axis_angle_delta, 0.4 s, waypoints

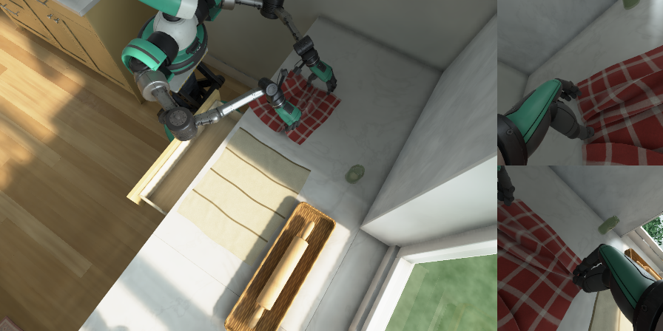R 611 -83 979, 0 0 -100, 100 -2 0, 0, tips 15 37 125, 21 51 126, 4 51 126, -13 47 122, -28 49 109. L 644 143 954, 3 0 -100, -100 -4 -3, 75, tips 15 -2 124, 21 -91 125, 4 -93 125, -13 -93 122, -28 -83 109. Base. Camera 774 -691 2082, -19 31 -93, 88 48 -2

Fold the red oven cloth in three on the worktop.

right position: 0.0 0.0 0.0; rotation: 0.27 -0.90 -0.34 0.3; thumb: 0.2 2.0 -0.7; index: -0.1 -1.1 -0.4; middle: 0.0 -0.6 -0.3; ring: 0.0 0.1 0.0; little: 0.0 0.0 0.0
left position: -0.5 0.0 -1.4; rotation: -0.09 0.92 -0.37 0.1; gripper: 3.9; thumb: 0.0 -1.8 0.0; index: 0.0 1.7 0.0; middle: 0.0 2.0 0.0; ring: 0.0 1.9 0.0; little: 0.0 0.8 0.0
base: 0.0 0.0 0.0
